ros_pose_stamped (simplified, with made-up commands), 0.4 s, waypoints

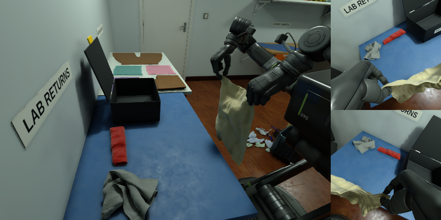R 425 -228 306, -17 28 -95, 98 0 -18, 0, tips 15 41 123, 16 55 124, 6 45 63, -10 43 56, -22 42 51. L 425 3 306, -17 -24 -96, -98 0 18, 0, tips 16 -40 124, 17 -53 125, 7 -45 63, -10 -43 56, -22 -42 51. Base. Camera 828 437 577, -19 -82 -53, -98 19 5
right_pose: {position: {x: 0.4253, y: -0.2277, z: 0.3061}, orientation: {x: -0.707, y: -0.687, z: -0.036, w: 0.160}}
right_gripper: {position: 0.0000}
right_thumb: {thumb_x: 0.0154, thumb_y: 0.0406, thumb_z: 0.1232}
right_index: {index_x: 0.0164, index_y: 0.0548, index_z: 0.1242}
right_middle: {middle_x: 0.0064, middle_y: 0.0451, middle_z: 0.0627}
right_ring: {ring_x: -0.0104, ring_y: 0.0427, ring_z: 0.0556}
right_little: {little_x: -0.0221, little_y: 0.0417, little_z: 0.0509}
left_pose: {position: {x: 0.4255, y: 0.0031, z: 0.3058}, orientation: {x: 0.707, y: -0.692, z: 0.023, w: 0.147}}
left_gripper: {position: 0.0000}
left_thumb: {thumb_x: 0.0155, thumb_y: -0.0404, thumb_z: 0.1240}
left_index: {index_x: 0.0165, index_y: -0.0529, index_z: 0.1252}
left_middle: {middle_x: 0.0065, middle_y: -0.0447, middle_z: 0.0631}
left_ring: {ring_x: -0.0100, ring_y: -0.0432, ring_z: 0.0559}
left_little: {little_x: -0.0218, little_y: -0.0417, little_z: 0.0511}
base: {forward: 0.0000, left: 0.0000, turn_left: 0.000}

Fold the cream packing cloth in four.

right_pose: {position: {x: 0.4250, y: -0.2259, z: 0.2625}, orientation: {x: -0.708, y: -0.686, z: -0.028, w: 0.165}}
right_thumb: {thumb_x: 0.0163, thumb_y: 0.0527, thumb_z: 0.1183}
right_index: {index_x: 0.0182, index_y: 0.0428, index_z: 0.1192}
right_middle: {middle_x: 0.0063, middle_y: 0.0445, middle_z: 0.0634}
right_ring: {ring_x: -0.0107, ring_y: 0.0429, ring_z: 0.0553}
right_little: {little_x: -0.0216, little_y: 0.0417, little_z: 0.0509}
left_pose: {position: {x: 0.4250, y: 0.0066, z: 0.2624}, orientation: {x: 0.706, y: -0.690, z: 0.016, w: 0.156}}
left_thumb: {thumb_x: 0.0173, thumb_y: -0.0555, thumb_z: 0.1182}
left_index: {index_x: 0.0192, index_y: -0.0368, index_z: 0.1183}
left_middle: {middle_x: 0.0065, middle_y: -0.0439, middle_z: 0.0636}
left_ring: {ring_x: -0.0101, ring_y: -0.0434, ring_z: 0.0557}
left_little: {little_x: -0.0215, little_y: -0.0417, little_z: 0.0512}
base: {forward: -0.0002, left: 0.0000, turn_left: 0.000}
